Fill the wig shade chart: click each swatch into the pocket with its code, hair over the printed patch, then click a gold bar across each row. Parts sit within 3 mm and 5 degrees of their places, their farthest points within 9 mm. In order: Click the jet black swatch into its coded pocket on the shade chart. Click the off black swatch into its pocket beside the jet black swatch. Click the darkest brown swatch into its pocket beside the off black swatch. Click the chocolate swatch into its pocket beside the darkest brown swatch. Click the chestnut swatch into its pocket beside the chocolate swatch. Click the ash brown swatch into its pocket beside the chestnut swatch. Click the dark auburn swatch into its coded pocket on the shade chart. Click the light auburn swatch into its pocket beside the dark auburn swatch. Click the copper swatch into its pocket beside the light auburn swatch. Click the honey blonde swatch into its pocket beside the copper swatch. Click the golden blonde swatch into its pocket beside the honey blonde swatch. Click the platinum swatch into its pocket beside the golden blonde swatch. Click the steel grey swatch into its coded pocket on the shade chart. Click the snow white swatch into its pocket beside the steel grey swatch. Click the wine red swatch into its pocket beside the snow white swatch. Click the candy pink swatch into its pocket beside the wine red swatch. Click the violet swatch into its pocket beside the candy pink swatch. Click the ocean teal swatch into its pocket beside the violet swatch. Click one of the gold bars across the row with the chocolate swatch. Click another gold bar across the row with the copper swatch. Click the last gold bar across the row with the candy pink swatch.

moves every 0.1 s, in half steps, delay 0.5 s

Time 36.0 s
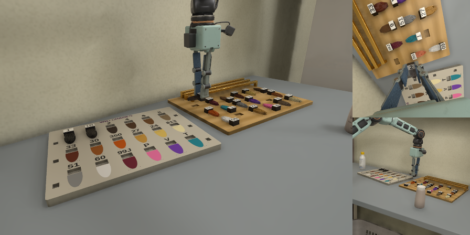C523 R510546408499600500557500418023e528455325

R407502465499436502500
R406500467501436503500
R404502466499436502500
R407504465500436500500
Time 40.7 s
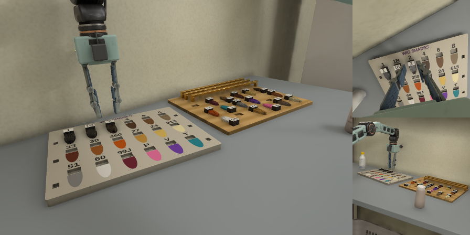C523 R449547386501600498589500546036e506475321

B500498500
B500494500
B500488500
B500483501
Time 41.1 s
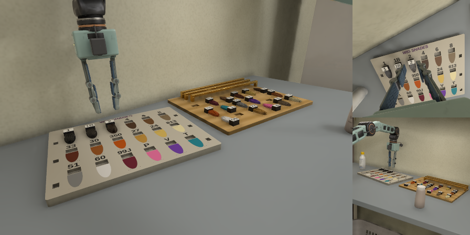C523 R449546386501600498589500546036e506475321

B500477501
B500473501
R502498501 B501469501
B501466502
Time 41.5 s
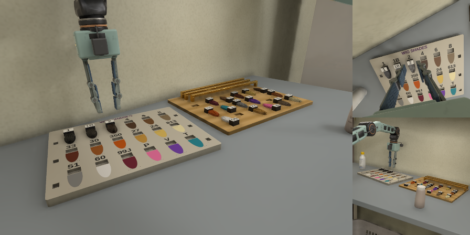C523 R451546387501600498589500546036e508475323

B501465502
B500465501
B500466501
B500467501
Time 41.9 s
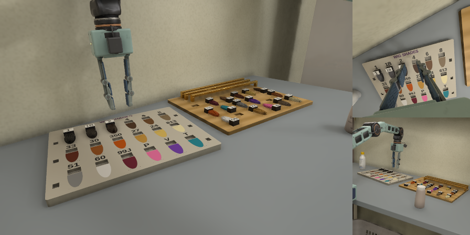C523 R459546394501600498588500547036e517475330

B501471501
B501475501
B500480501
B500485501
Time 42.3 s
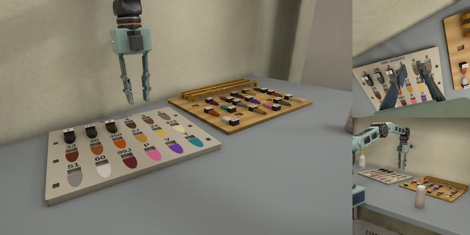C523 R471546403501600498588500547036e529475339

B500491501
hold
hold
hold
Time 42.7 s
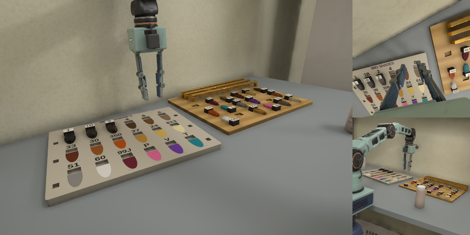C523 R479546410501600498588500547036e537475346

hold
hold
R505500503500506500500
R515500506500514500500
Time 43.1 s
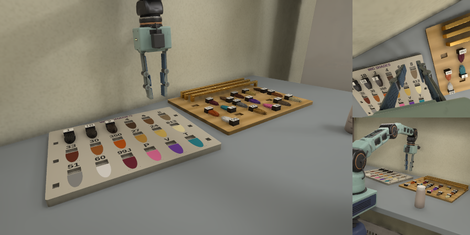C523 R481546411501600498588500548036e539475348

R533500514500528500500
R552500523502544501500
R573498533502564501500
R588498539502578501500
R597500544501584498500
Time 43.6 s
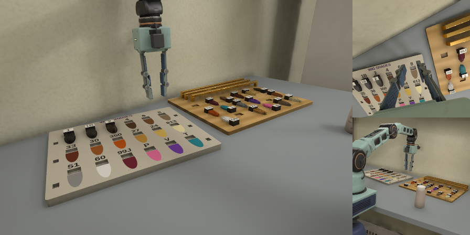C523 R481546412501600498589500545036e539474348

R598500542501586498500
R595500543503586499500
R596500541503584499500
R597500544502584497500
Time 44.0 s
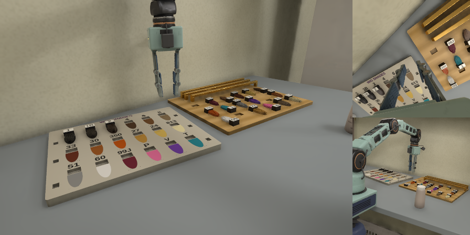C523 R494546417500600499600500507036e546464348

R599500545500586496500
R595500543501586498500
R598502542501586498500
R598502542502586497500
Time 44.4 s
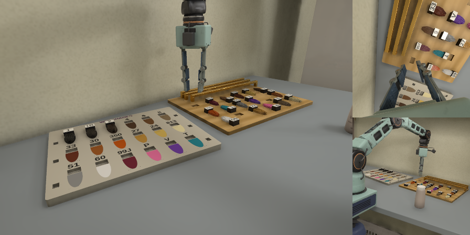C523 R516546427499600500584501445036e553459349

R597502544500586496500
R597500544499586497500
R600502543499586497500
R598504542501586498500
